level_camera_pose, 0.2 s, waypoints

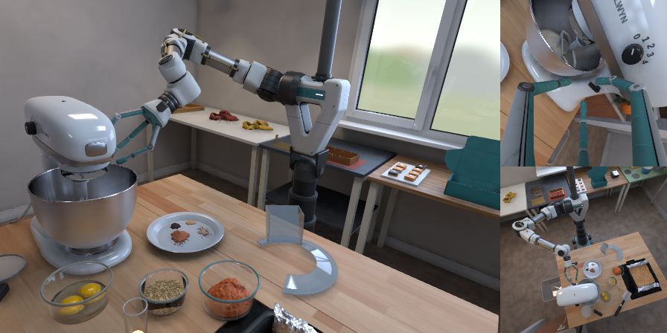R -354 289 815, -57 57 -59, -82 -41 39, 56, tips 0 -34 199, 30 17 199, -29 17 200. Base. Camera 493, 3 34 94, 100 -8 0
R411572454443557441418459539056t500500500i500500500m500500500 B500500500

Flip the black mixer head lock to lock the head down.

R411573453443557441418459539056
